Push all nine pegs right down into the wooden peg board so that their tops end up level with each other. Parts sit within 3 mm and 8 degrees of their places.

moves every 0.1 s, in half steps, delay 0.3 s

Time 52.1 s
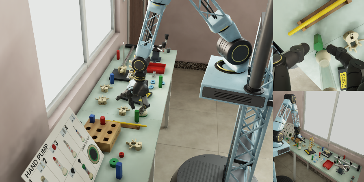C530 R505730600495600501428496569035t500469676i530624657m500527678r470625657e544550596

Rt500506498i500498502m500487495r500497502
Rt500514494i500493506m500476489r500494505
Rt500516493m500472487r500493506
Ri500492506m500476489r500492506
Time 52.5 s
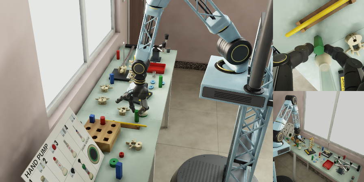C530 R505733600495600501428496569020t500477676i530624657m500521679r470625657e541552597

R500496500i500492506m500475489r500492506
R498484501t500515494i500492506r500492506
R496470501i500492505r500492505
R486452502500508500500i500492505r500492505
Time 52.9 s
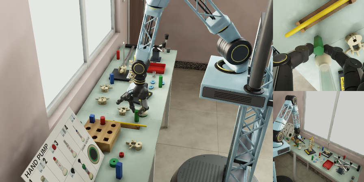C530 R505733600495600500428496569017t500479675i530617663m500519678r470618663e541552597

R475440501500518500500i500492505r500492505e547468469
R464436499500528500500i500492505r500492505
R458442494500534500500i500493504r500492505
R455450491500536500500
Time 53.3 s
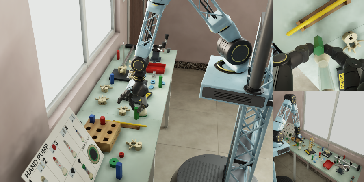C530 R504727601495600501429496570017t500479675i530607670m500519678r470607670e546548596

R458456486500538500500
R461460476500538500500
R466464471502536499500i500498500r500500499
R468468466502536499500
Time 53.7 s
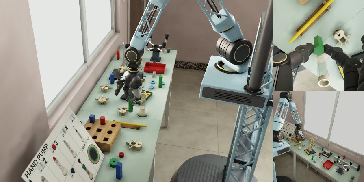C530 R496715600495600501447496585017t500479675i530599675m500519678r470599675e554544587

R469470461500536500500i500498501
R472474456500536500500i500498501r500497501
R473478454500536500500
R473484448500538500500
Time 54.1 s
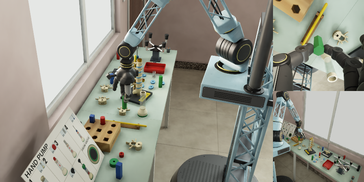C530 R488707594496600503473496596017t500479675i530597675m500519678r470597675e558544577

R470488444500538500500
R470502442500534500500
R470516444500530500500
R477526459500522500500
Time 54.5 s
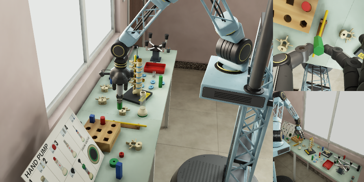C530 R482702584497600504500496600017t500479675i530595676m500519678r470595676e561546567

R484528476501512502500
R495518489
R499506498
hold
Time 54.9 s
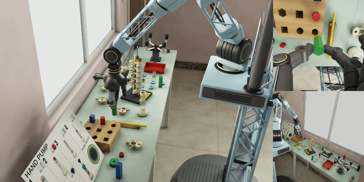C530 R476705573498600505522495597017t500479675i530595676m500519678r470595676e559553557

hold
R501516502
R501532502498502501500
R501544502
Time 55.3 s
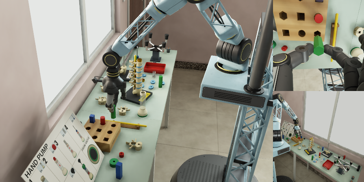C530 R475707572498600505524495597017t500479675i530595676m500519678r470595676e557555555

R501546502
R502540499e482524489
R500526500
R500518500
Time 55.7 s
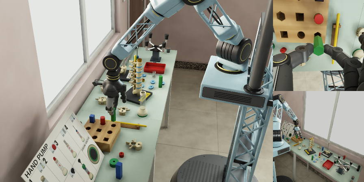C530 R475713572497600505525496597017t500479675i530595676m500519678r470595676e554558555

R501518502
R500524500
R500528500
R500532500
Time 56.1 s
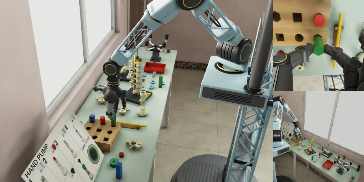C530 R475719572497600505525496597017t500479675i530595676m500519678r470595676e551562554

R500534500
R500528500
R502520499
R503512501
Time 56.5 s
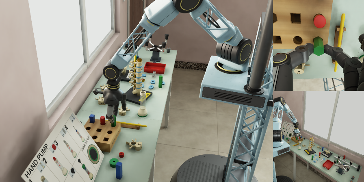C530 R475725572497600505525496597017t500479675i530595676m500519678r470595676e548565553

hold
Rt500516494m500473489
hold
Rt500513496m500479492
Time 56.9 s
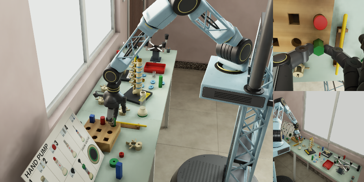C530 R475728572497600504525496597017t500479675i530595676m500519677r470595676e546566553

R500504500t500504499m500493498
R500500500t500499500m500500501
R501490502m500501500
R501478504t500499500
R500462506m500500499
R498448515t500498499m500502499
R495434537501502502500t500493500i500510495m500507500r500510495
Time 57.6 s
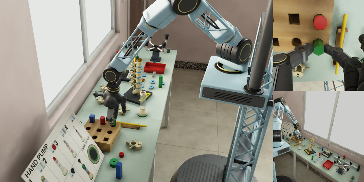C530 R475727572497600505525496597020t500477676i530595676m500521679r470595676e547566553

R490428562501502504500t500490500i500518490m500511500r500519489
R485438586t500487501i500523486m500512501r500520488
R483456602501500504500t500491500m500509500r500519487
R479474609501502504500i500512491r500513491
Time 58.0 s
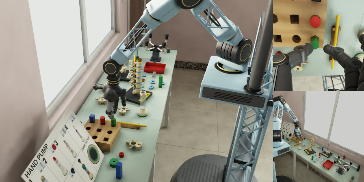C530 R474717575497600505525496597024t500475675i530597675m500523678r470596675e551560556

R480484611501502504500i500507494r500508494
R479492613501502504500r500504497
R479496613504502505500i500502498m500501500r500501499
R481498613504502505500i500503497r500502498
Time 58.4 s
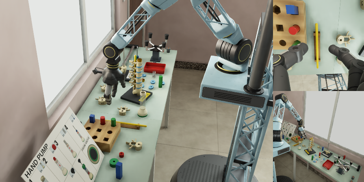C530 R471707596494600505526497596047t500464676i530619662m500534678r470620661e552553568

R481500613502502506500
R479502613502502506500r500503498
R479500613502502506500r500503497
R478498612502502508500i500504496r500502498e474510558
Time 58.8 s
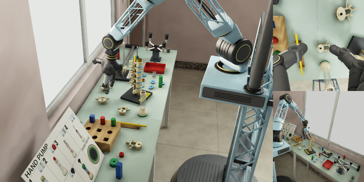C530 R467705620491599507527496596049t500463676i530622660m500535678r470623659e546553580

R478494612502502508500e477510560
R476492612502502506500
R476488612502502506500
R478486612502502508500
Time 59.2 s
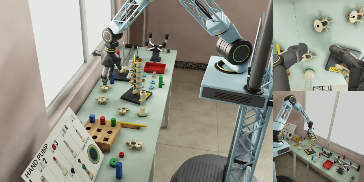C530 R462705644487599508529496596049t500463676i530622659m500535678r470625657e540554594

R480482611502502508500
R483482612502502508500
R483482612504502507500
R484484612504502507500
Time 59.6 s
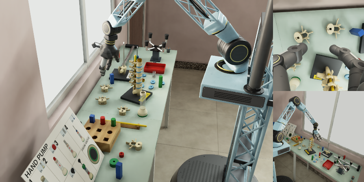C530 R457703668483598509530497595049t500463676i530622659m500535678r470625657e536556608

R489484612502502508500
R492488616502504508500
R496490614
R499496611502502506500
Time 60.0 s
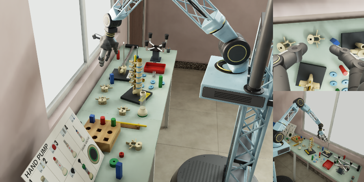C530 R453700691479597511531496595049t500463676i530622659m500535678r470625657e534559622

R502500615502502508500
R509506617502502508500e499528571
R512510613504502507500
R514516611504502507500
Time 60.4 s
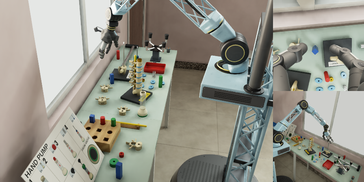C530 R452698716475596512533496594049t500463676i530622659m500535678r470625657e533563637

R516518612502502508500
R518524612502502508500
R519526609
R523528606504502505500
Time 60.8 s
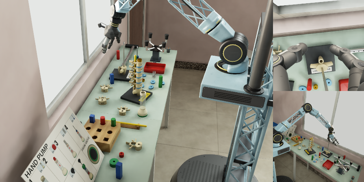C530 R454700740471595515535496594049t500463676i530622659m500535678r470625657e533570653

R523530608504502507500
R525534607502502508500
R527538607502502506500
R526540605504502505500
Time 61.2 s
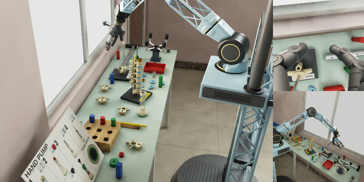C530 R458705763468593516536496593049t500463676i530622659m500535678r470625657e535579670

R526542603504502505500
R526546597502502506500e521576567
R525548588502502506500e518578559
R518544564e516562543
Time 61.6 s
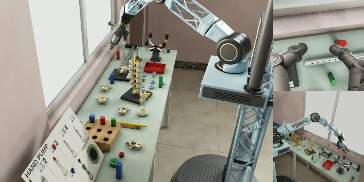C530 R464713786465592518537496593049t500463676i530622659m500535678r470625657e539592686

R509534537
R503518516
hold
hold
